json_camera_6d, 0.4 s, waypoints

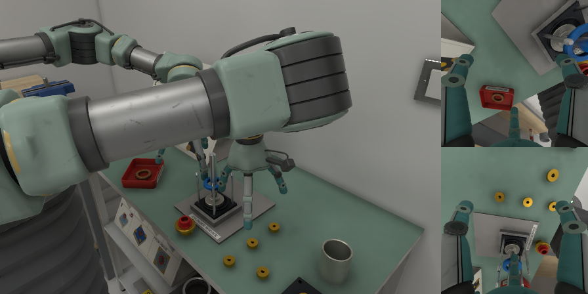R 68 115 722, 7 89 46, -93 23 -29, 142, tips 0 -83 147, 71 41 147, -71 41 147. L -83 33 869, -1 83 55, 52 48 -71, 142, tips 0 82 146, 71 -41 146, -71 -41 147. Base. Camera 566, -3 -86 -50
{"right": {"position": [0.068, 0.115, 0.722], "rotation": [0.362, 0.406, -0.839, -0.930, 0.226, -0.291], "gripper": 0.142, "thumb": [0.000, -0.083, 0.147], "index": [0.071, 0.041, 0.147], "middle": [-0.071, 0.041, 0.147]}, "left": {"position": [-0.083, 0.033, 0.869], "rotation": [0.852, -0.278, 0.444, 0.523, 0.476, -0.707], "gripper": 0.142, "thumb": [0.000, 0.082, 0.146], "index": [0.071, -0.041, 0.146], "middle": [-0.071, -0.041, 0.147]}, "base": [0.000, 0.000, 0.000]}

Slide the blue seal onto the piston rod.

{"right": {"position": [0.065, 0.141, 0.737], "rotation": [0.361, 0.411, -0.837, -0.930, 0.227, -0.290], "gripper": 0.142, "thumb": [0.000, -0.082, 0.147], "index": [0.071, 0.041, 0.147], "middle": [-0.080, 0.045, 0.142]}, "left": {"position": [-0.084, 0.060, 0.881], "rotation": [0.852, -0.280, 0.442, 0.524, 0.471, -0.710], "gripper": 0.142, "thumb": [0.000, 0.090, 0.143], "index": [0.071, -0.041, 0.146], "middle": [-0.071, -0.041, 0.147]}, "base": [0.000, 0.000, 0.000]}
